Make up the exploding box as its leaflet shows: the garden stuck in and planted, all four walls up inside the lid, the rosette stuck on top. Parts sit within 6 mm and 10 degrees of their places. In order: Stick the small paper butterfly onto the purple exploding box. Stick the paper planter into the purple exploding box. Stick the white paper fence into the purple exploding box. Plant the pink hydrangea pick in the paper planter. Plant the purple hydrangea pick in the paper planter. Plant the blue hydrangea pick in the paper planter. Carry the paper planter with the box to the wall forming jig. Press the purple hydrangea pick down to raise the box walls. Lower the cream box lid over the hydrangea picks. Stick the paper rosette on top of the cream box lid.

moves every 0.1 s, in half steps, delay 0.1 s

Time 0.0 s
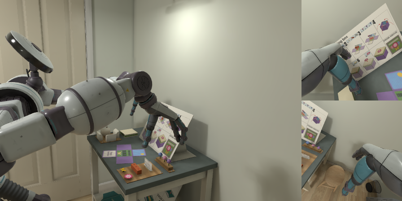C512 R514580448500600500594500535119t521486652i530630654m506630655e405555366 L489596610500600500406500465119t522514652i530370654m506370654e385588671

hold
B495500500
B484500500
B474500500
B474500500
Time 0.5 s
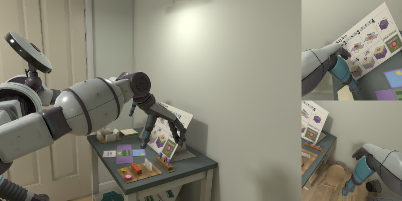C512 R511581447499600499594501535119t521486652i530630654m506630655e403555365 L486597609499600500406499465119t522514652i530370654m506370654e382588670

B484500500
hold
hold
hold
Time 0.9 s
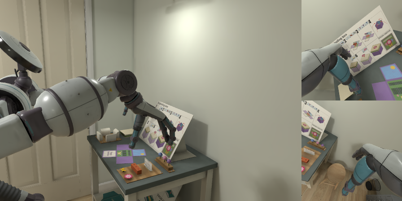C512 R503579444500600500594500535119t521486652i530630654m506630655e395556363 L478595606500600500406501465119t522514652i530370654m506370654e375588668

hold
hold
hold
hold
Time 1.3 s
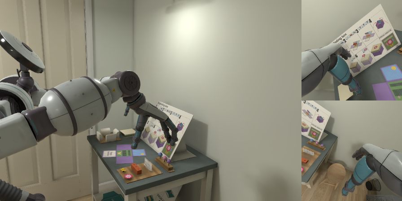C512 R504579444500600500594500535119t521486652i530630654m506630655e396555363 L479595606500600500406500465119t522514652i530370654m506370654e376588668

hold
hold
hold
Ri499500500m500495500
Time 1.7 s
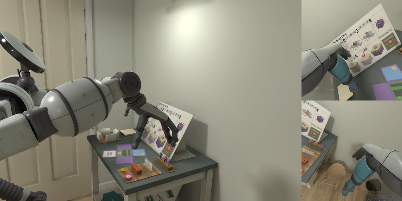C512 R504580444500600500594501535119t521486652i530630654m506630655e396555363 L480596607500600500406500465119t522514652i530370654m506370654e376588668

Ri496500500m500471496
Ri494500499m501438475
Ri493500499m502437452
Rm502460448
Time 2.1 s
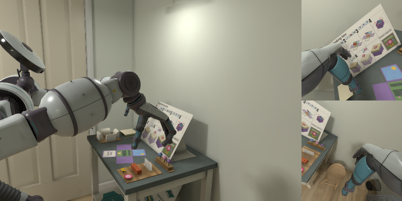C512 R504580444500600500594500535098t521486652i525629653m506581640e396555363 L480596606500600500406500465119t522514652i530370654m506370654e376588668

Rm502485468
Rm501496489
Rm501498493
Rm500499495
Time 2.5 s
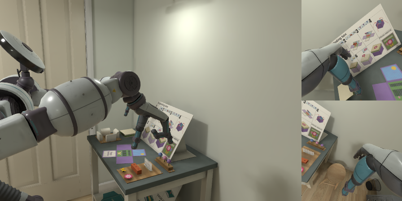C512 R504580444500600500594500535086t521486652i522630653m508555598e396555363 L479596606500600500406500465119t522514652i530370654m506370654e376588668

hold
Rt500503501i500490502 L499500502
Rt500506501i500487502 L498496508
Rt500509501i500486501 L498492523
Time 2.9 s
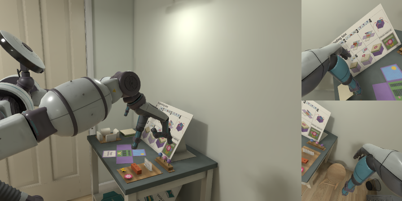C512 R504580444500600500594500535081t521488652i522624654m508554593e396555363 L479596607500600500406500465119t522514652i530370654m506370654e375588668

Rt500510500i500488500 L496486545
Rt500510500i500489500 L494480564
Rt500510500i500489500 L490474580
Rt500511500i500490500 L489470592e450480534
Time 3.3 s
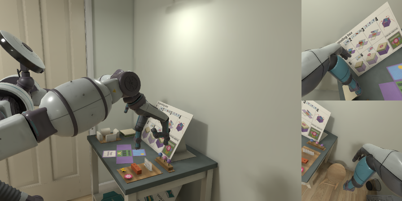C512 R504580444500600500594500535060t522500653i522607654m508554593e396555363 L478592618500600500406500465119t522514652i530370654m506370654e371587671

Rt500511500i500490500 L489470597e451478532
Rt500511500i500489500 L489470597e453480528
Rt500511500i501489500 L489470597e457484524
Rt500511500i501489500 L489470597e458484522
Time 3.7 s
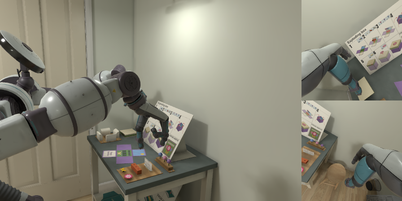C512 R504580444500600500594500535040t522514653i522594654m508554593e396556363 L476586639500600500406500465119t522514652i530370654m506370654e360582678

Rt500510500i501489500 L490470595e461478521
Rt500510500i500496500 L490470595
Rt500510500i500496500 L490468593
Rt500506500i500501500 L491472582
